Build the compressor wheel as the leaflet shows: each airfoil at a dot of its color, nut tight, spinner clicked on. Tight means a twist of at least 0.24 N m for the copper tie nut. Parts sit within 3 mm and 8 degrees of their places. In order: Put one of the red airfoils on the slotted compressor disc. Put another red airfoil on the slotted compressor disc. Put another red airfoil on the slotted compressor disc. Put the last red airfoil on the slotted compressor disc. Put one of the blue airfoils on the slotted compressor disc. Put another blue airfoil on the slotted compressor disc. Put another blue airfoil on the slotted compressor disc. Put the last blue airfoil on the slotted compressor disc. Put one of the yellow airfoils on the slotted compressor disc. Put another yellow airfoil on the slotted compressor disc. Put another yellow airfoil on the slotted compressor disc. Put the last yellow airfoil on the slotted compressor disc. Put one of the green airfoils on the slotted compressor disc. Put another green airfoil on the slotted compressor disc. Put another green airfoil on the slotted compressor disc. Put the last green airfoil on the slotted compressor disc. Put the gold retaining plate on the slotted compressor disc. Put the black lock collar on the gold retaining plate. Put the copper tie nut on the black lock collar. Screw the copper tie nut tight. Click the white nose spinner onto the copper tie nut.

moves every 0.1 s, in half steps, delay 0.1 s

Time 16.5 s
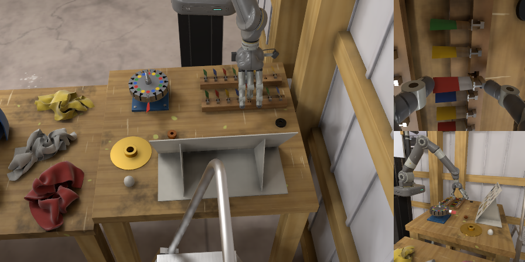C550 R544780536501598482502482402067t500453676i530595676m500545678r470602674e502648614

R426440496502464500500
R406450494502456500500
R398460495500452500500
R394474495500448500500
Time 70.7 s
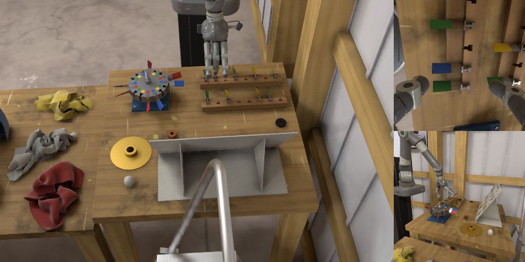C550 R515781564501597478503478403083t500446676i530625657m500552678r470624657e488638640

R502540502
hold
hold
hold
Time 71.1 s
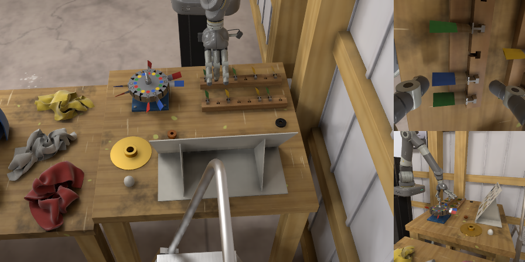C550 R515785565501597477503477403083t500446676i530625657m500552678r470624657e487640635

hold
R498500500
R498498500
hold
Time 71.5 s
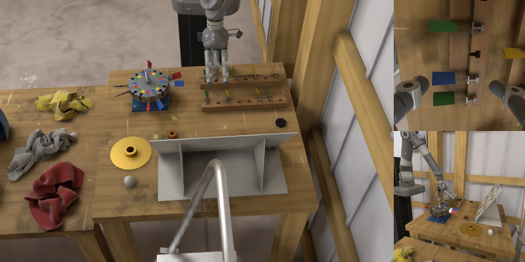C550 R515784564501597477503477403083t500446676i530625657m500552678r470624657e487640635

hold
hold
R500520500
R500538502500502500500t500504500m500496500
R500530502t500505500m500495500
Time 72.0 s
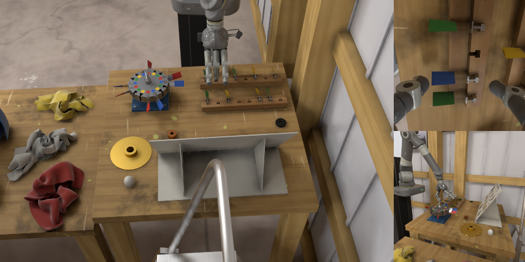C550 R515789564501597477502477403082t500446676i530625657m500552678r470624657e487641631

R500510500t500505500m500495500
Rt500505500m500495500
R500500500t500505500m500495500
Rt500505500m500495500
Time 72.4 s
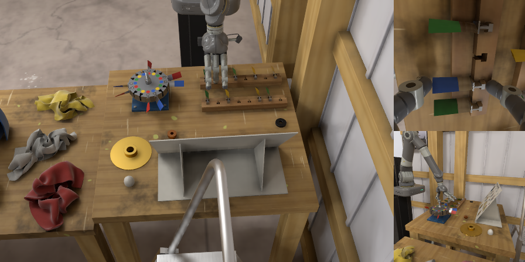C550 R514790564500597477502477403073t500451676i530625657m500547678r470624657e487641630

Rt500502500i500499501
Rt500505499i500495504m500491499r500497502
Rt500506499i500493506m500490499r500495504
Rt500508499i500492506m500488498r500493506
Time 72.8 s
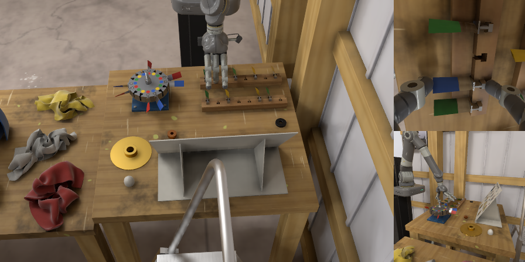C550 R515790565500597477502477403070t500452676i530622659m500546678r470622659e488641630

Rt500509499i500492506m500487498r500492506
Rt500509499i500492506m500486498r500492506
Rt500510499i500492505m500485498r500492506
R500500500502500500500t500511499i500492505m500483498r500492505
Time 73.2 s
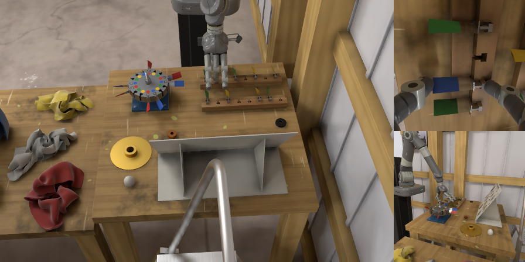C550 R515790565500597477502477403068t500453676i530611667m500545678r470613666e488641630

R498498498506500500500t500512498i500492505m500482497r500492505
R498494496510500501500t500513498i500492504m500481497r500493504
R498494496508500499500i500492504m500480497r500492504
R500496498i500492504r500492504
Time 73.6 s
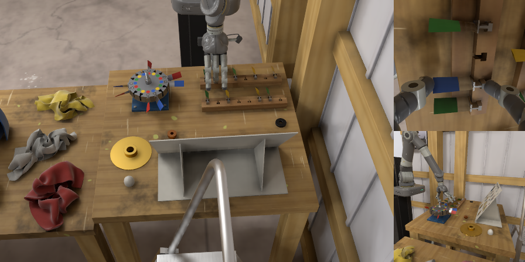C550 R514789564500598481502481402067t500453676i530603672m500544678r470605671e485642629

R500496498m500481497r500493504
R500496498i500495503r500494503
R500494500
R500490500
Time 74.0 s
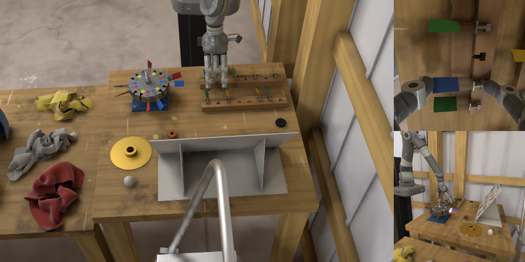C550 R515788564501598482502482402067t500453676i530596676m500544678r470596676e484642629

R500482498
R500474498
R494456500
R484442501500498500500
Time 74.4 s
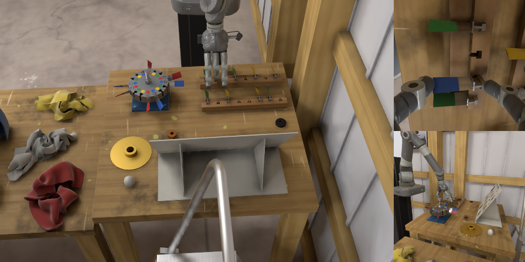C550 R514784564501598482502482402067t500453676i530595676m500544678r470595676e485640636

R462440501500494500500e519478564
R440446499502490500500e525482562
R420452499502488500500e522488554
R406458498500486500500
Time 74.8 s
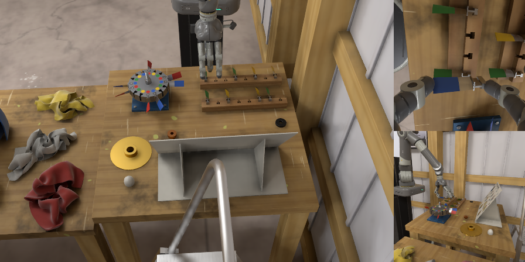C550 R502770564502598482509482402067t500454676i530595676m500545678r470595676e490636649

R394468497500484500500
R386484498502482500500
R382496498502482500500
R378498498500482500500
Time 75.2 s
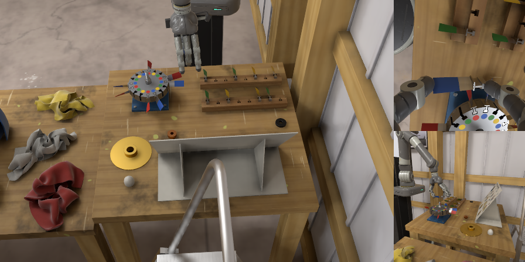C550 R481765564504598483520482404067t500454676i530595676m500545678r470595676e486636652

R380500498500482502500
R384502498500482502500
R390506499500484502500
R400508500500486502500e430522498
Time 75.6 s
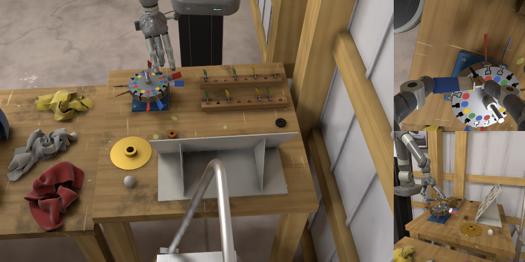C550 R454765563507598483533482407067t500454676i530595676m500545678r470595676e471639651

R428514500500490502500
R460524499500494502500
R486522499
R498510500
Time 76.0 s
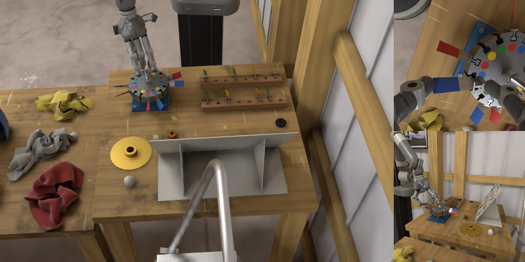C550 R441770563508598484540482410068t500453676i530595676m500544678r470595676e461643649

hold
hold
hold
hold
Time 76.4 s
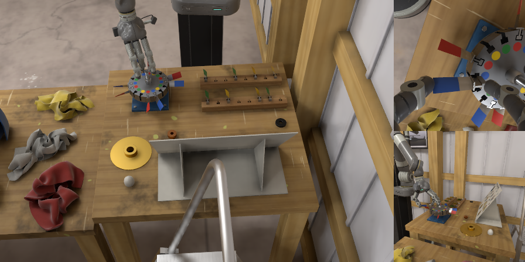C550 R441770563507598483539482410067t500453676i530595676m500545678r470595676e461643649

hold
R502500500
hold
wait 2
R500508502
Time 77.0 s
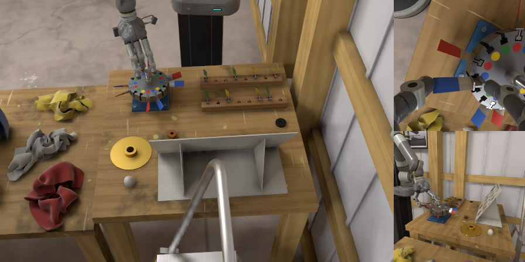C550 R441770563507598483539482410067t500454676i530595676m500545678r470595676e461643649

R500518502500500498500
R500522502
R500520500
R502512502
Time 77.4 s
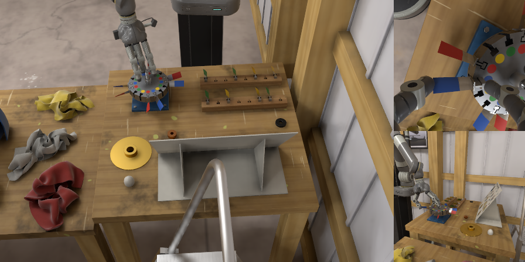C550 R441775563508598484539482410067t500454676i530595676m500545678r470595676e459644648

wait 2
Rt500509499m500485498
Rt500503500m500495500
Rt500499500m500501500
Rt500498500m500502500
